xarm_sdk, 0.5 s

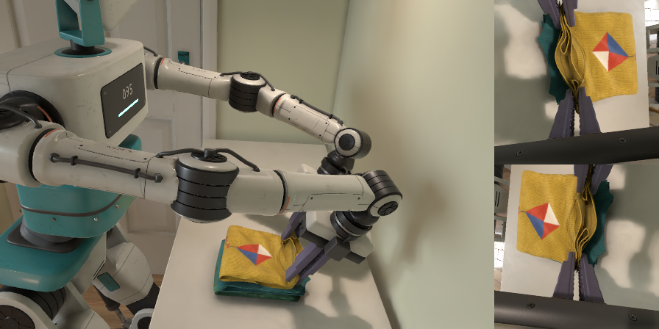R 506 -97 64, -45 13 -88, 89 9 -44, 8. L 493 27 64, -43 -15 -89, -89 -9 44, 8. Base. Camera 461 -731 630, -9 89 -45, 99 12 5
right.set_servo_cartesian([506.4, -96.9, 63.5, -153.4, -9.1, 91.4])
right.set_gripper_position(51)
left.set_servo_cartesian([492.6, 27.4, 64.0, 153.5, -5.2, -81.4])
left.set_gripper_position(53)
base.move(0.0, 0.0, 0.0)

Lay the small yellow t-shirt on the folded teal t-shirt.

right.set_servo_cartesian([513.6, -96.5, 66.3, -158.0, -9.4, 92.0])
right.set_gripper_position(205)
left.set_servo_cartesian([500.1, 28.6, 66.5, 158.1, -5.4, -81.9])
left.set_gripper_position(317)
base.move(0.1, 0.0, 0.0)
